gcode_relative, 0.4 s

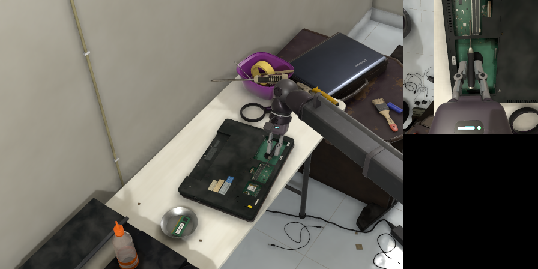R 786 466 33, -38 27 -88, 58 82 0, 13. Camera -341 764 1292, 70 -5 -71, -14 -99 -7

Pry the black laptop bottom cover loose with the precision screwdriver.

G91 G1 X12.8 Y-5.7 Z7.9 A2.6 B3.7 C3.0 S0.0
